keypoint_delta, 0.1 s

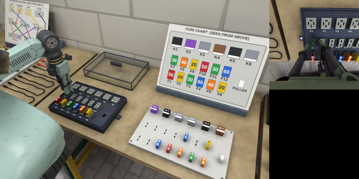R -358 602 728, 0 100 -1, 89 -1 -46, 26. Base. Camera 675, -3 65 76, 100 5 0

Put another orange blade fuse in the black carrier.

R529479482499500501499500501
